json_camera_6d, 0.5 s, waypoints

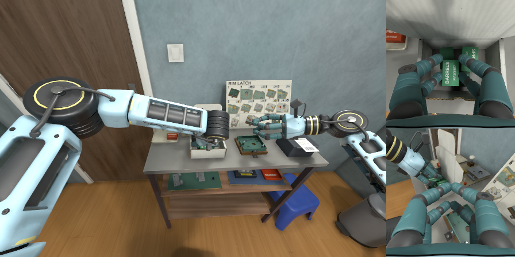R 236 -7 479, -84 2 54, 44 -55 71, 0, tips 19 -5 130, 19 8 131, -19 6 130, -19 -7 130. L 44 55 547, -8 28 96, 100 2 7, 25, tips 19 21 131, 19 -21 131, -19 -21 131, -19 22 131. Base. Camera 428, 0 -80 -61
{"right": {"position": [0.236, -0.007, 0.479], "rotation": [-0.311, -0.834, -0.456, 0.441, -0.552, 0.708], "gripper": 0.000, "thumb": [0.019, -0.005, 0.130], "index": [0.019, 0.008, 0.131], "middle": [-0.019, 0.006, 0.130], "ring": [-0.019, -0.007, 0.130]}, "left": {"position": [0.044, 0.055, 0.547], "rotation": [-0.003, -0.960, 0.279, 0.997, 0.019, 0.073], "gripper": 0.025, "thumb": [0.019, 0.021, 0.131], "index": [0.019, -0.021, 0.131], "middle": [-0.019, -0.021, 0.131], "ring": [-0.019, 0.022, 0.131]}, "base": [0.000, 0.000, 0.000]}

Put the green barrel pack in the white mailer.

{"right": {"position": [0.236, -0.007, 0.479], "rotation": [-0.311, -0.834, -0.456, 0.441, -0.552, 0.708], "gripper": 0.000, "thumb": [0.019, -0.003, 0.129], "index": [0.019, 0.005, 0.128], "middle": [-0.019, 0.002, 0.129], "ring": [-0.019, -0.003, 0.129]}, "left": {"position": [0.044, 0.056, 0.547], "rotation": [-0.003, -0.960, 0.279, 0.997, 0.019, 0.073], "gripper": 0.043, "thumb": [0.019, 0.030, 0.131], "index": [0.019, -0.030, 0.131], "middle": [-0.019, -0.023, 0.129], "ring": [-0.019, 0.022, 0.129]}, "base": [0.000, 0.000, 0.000]}
